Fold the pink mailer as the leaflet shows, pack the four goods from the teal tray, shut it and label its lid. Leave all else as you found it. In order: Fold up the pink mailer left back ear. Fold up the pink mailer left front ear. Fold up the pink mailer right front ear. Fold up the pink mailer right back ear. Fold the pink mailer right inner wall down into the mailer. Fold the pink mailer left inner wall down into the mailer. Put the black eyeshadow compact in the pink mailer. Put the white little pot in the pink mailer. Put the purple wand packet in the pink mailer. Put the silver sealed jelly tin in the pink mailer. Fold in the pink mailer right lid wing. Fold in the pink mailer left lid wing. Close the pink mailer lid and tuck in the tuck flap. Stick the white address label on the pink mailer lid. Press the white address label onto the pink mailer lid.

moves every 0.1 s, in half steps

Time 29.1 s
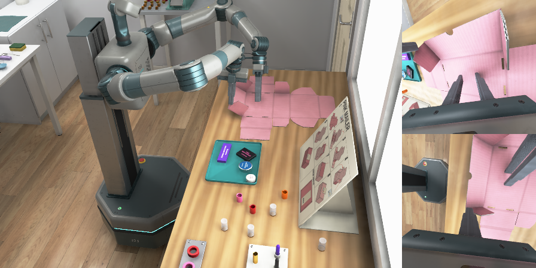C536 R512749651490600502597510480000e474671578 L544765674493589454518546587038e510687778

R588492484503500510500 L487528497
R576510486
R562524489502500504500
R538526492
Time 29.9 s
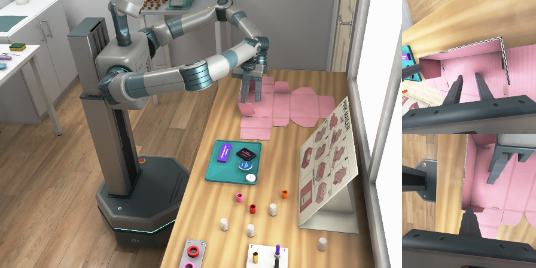C536 R525747649488599502597512480000e478674582 L544765674492589455518546587037e510687778

R497440499499500489500
R502448499498500492500
R502468499
R502486499499500498500
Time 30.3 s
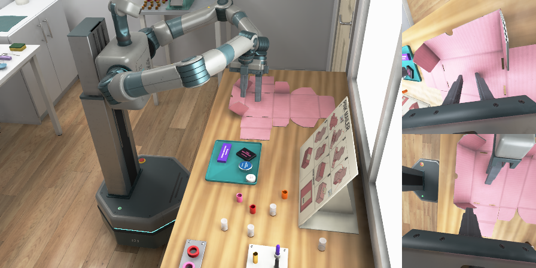C536 R525740649493600501598507480000e476669582 L544765674492589454518546587038e510687778

hold
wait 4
R500502500
hold
hold
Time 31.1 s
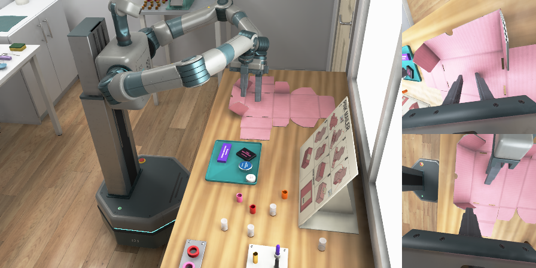C536 R525740649493600501598507480000e476669582 L544765674492589455518546587038e510687778

R520508483503464496540e505514497
R540512468505428493500e505526488
R557518458506398490500
R563518452508386489500
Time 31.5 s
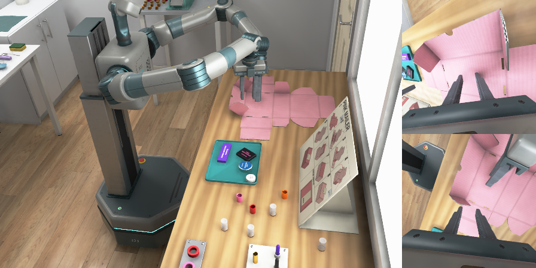C536 R531741644496600502599504516040e476672580 L544765674492589454518546587038e510687778

R565518451508382489500
R565518451507382487500
R566518453507380487500
R566522453505380488500e511546495
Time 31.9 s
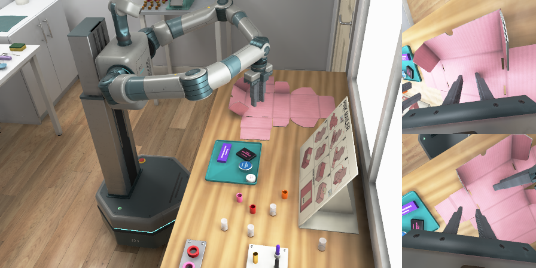C536 R541744637500600505569496572040e478680577 L544765674492589455518546587038e510687778

R574534451505384488500e516546505
R584550453505394488500
R592572460504422491500
R593590471502454495500
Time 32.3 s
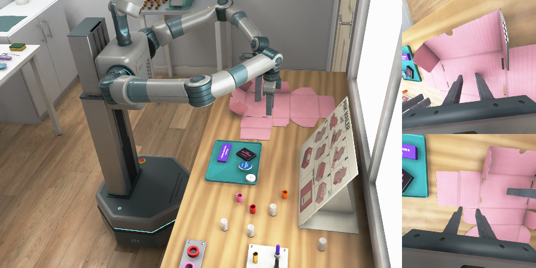C536 R554752630501600509523491597040e481688579 L544765674492589455518546587038e510687778

R570596483
R541588493
R517570498
R504552504
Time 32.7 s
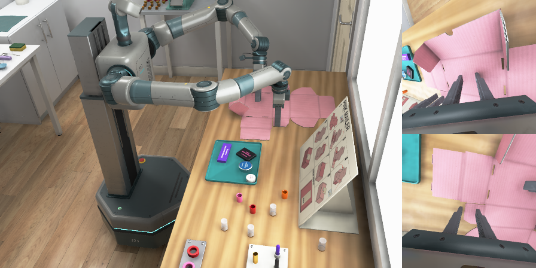C536 R561766629501600509517491598040e485697584 L544765674492589455518546587038e510687778

R502532517
R504516529
R504504529
R504500521
